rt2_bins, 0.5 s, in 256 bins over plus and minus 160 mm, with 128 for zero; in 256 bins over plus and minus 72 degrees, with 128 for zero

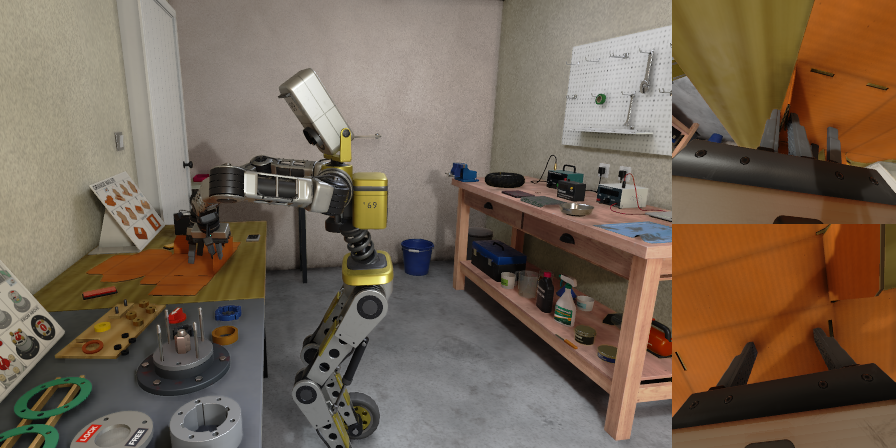R 554 -49 16, 18 0 -98, 1 -100 0, 80. L 438 64 58, 1 -42 -91, 100 1 1, 12. Base. Camera -22 1437 514, 4 -97 -24, -100 -4 -1

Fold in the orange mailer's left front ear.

0 128 128 128 128 128 128 69 156 133 128 128 128 128 60 128 128 128
